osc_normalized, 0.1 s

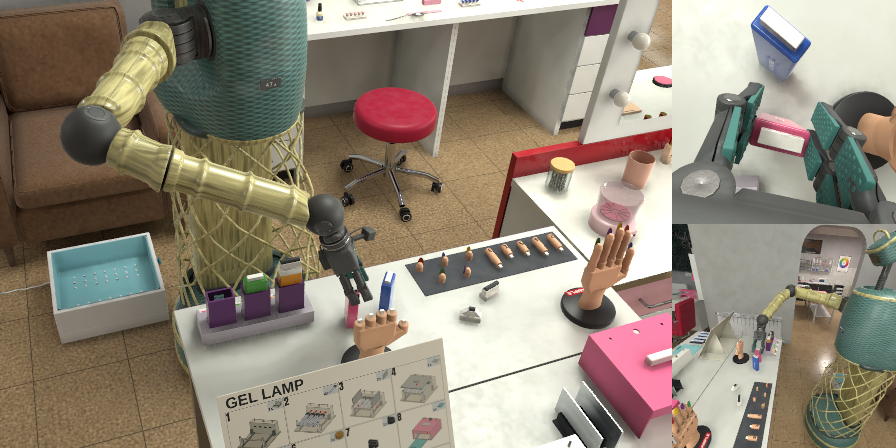R 776 -55 113, 14 35 -93, 92 -38 -1, 49. Camera 1765 -725 1258, -66 40 -63, 49 87 5

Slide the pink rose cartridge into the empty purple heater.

[0.008, -0.079, 0.096, 0.001, 0.002, -0.004, 0.20]
